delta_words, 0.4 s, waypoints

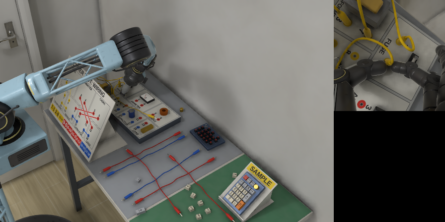R -194 1309 1681, -38 88 29, 38 -15 92, 5, tips 0 -16 157, 30 95 176, 0 12 161, -30 95 176. Base. Camera 1358, 0 65 76, 100 -1 0

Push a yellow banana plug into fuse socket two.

R right 6 up 10 near 5 tipaway 0 open 10t500494500i500505497m500507499r500505497 B500500500
